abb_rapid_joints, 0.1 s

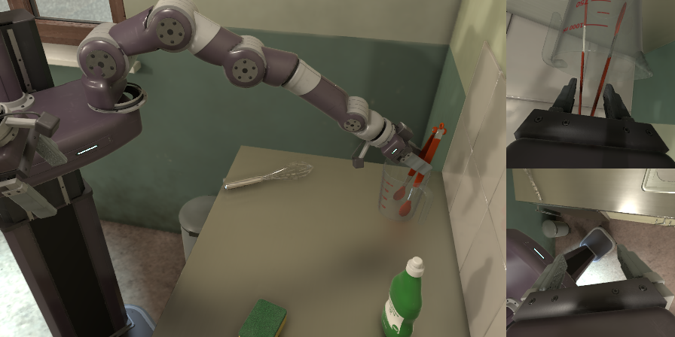R joints -16 4 1 137 34 40 115, 294 -36 345, -6 35 -93, 81 -53 -25, 94. L joints 49 66 41 17 -18 1 19, 525 730 162, 53 62 -58, -76 65 0, 50. Torso joints 920. Camera 927 -135 789, -61 51 -60, 64 77 0
T_ROB_R: MoveAbsJ [-16.2,4.5,0.6,137.1,33.7,40.1,115.2], vmax, fine, tool0;
T_ROB_R: g_MoveTo 94.0;
T_ROB_L: MoveAbsJ [49.2,65.8,41.4,17.3,-18.3,0.9,18.7], vmax, fine, tool0;
T_ROB_L: g_MoveTo 50.3;
Set_torso [919.9];

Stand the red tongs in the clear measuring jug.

T_ROB_R: MoveAbsJ [-16.1,4.4,0.6,137.2,33.7,40.1,115.1], vmax, fine, tool0;
T_ROB_L: MoveAbsJ [49.3,52.6,60.9,11.3,-19.2,0.5,19.5], vmax, fine, tool0;
T_ROB_L: g_MoveTo 50.9;
